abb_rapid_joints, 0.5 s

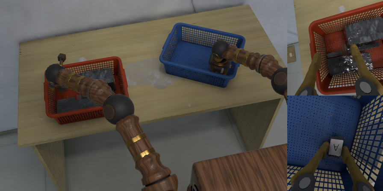R joints 105 3 45 46 113 64 71, 673 -143 26, 27 -18 -94, -55 -84 0, 35. L joints 117 12 -46 48 61 -55 128, 660 520 136, 51 2 -86, 3 -100 0, 84. Torso joints 226. Camera -302 338 1239, 60 -8 -80, -19 -98 -4
T_ROB_R: MoveAbsJ [104.6,2.5,45.5,45.8,113.1,64.0,70.9], vmax, fine, tool0;
T_ROB_R: g_MoveTo 34.6;
T_ROB_L: MoveAbsJ [117.0,12.4,-45.7,47.9,60.7,-55.1,128.2], vmax, fine, tool0;
T_ROB_L: g_MoveTo 83.7;
Set_torso [225.5];

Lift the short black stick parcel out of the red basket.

T_ROB_R: MoveAbsJ [105.4,2.6,45.7,46.0,113.3,64.7,70.7], vmax, fine, tool0;
T_ROB_R: g_MoveTo 50.7;
T_ROB_L: MoveAbsJ [116.2,12.9,-45.3,47.6,61.0,-54.6,127.8], vmax, fine, tool0;
